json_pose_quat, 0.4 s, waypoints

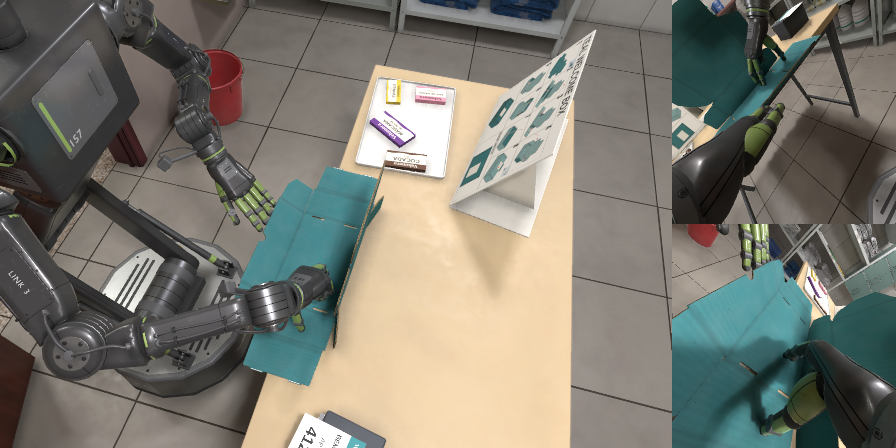R 547 -100 815, 21 1 -98, 4 100 2, 96, tips 15 -10 123, 23 103 125, 7 108 126, -10 40 66, -21 39 60. L 303 79 799, 6 -4 -100, -90 43 -8, 30, tips 55 -103 75, 27 -143 96, 5 -153 103, -17 -142 100, -39 -122 87. Base. Camera 721 -499 1759, -16 53 -83, 96 29 0
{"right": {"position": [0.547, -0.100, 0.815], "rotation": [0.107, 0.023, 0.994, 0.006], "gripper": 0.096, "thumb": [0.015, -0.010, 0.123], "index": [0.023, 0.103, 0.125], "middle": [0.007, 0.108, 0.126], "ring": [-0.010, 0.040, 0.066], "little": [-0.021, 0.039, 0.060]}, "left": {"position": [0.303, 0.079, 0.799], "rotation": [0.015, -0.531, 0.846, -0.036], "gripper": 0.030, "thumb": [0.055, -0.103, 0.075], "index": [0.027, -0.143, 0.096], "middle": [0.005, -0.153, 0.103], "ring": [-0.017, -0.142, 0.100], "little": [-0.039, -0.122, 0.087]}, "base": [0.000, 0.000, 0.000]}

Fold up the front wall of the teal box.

{"right": {"position": [0.544, -0.104, 0.802], "rotation": [0.101, 0.018, 0.995, -0.014], "gripper": 0.085, "thumb": [0.015, -0.008, 0.124], "index": [0.025, 0.091, 0.128], "middle": [0.006, 0.107, 0.125]}, "left": {"position": [0.347, 0.065, 0.844], "rotation": [0.000, -0.595, 0.803, -0.003], "thumb": [0.056, -0.104, 0.075], "index": [0.026, -0.143, 0.097], "middle": [0.004, -0.154, 0.101], "ring": [-0.018, -0.146, 0.096], "little": [-0.040, -0.124, 0.084]}}
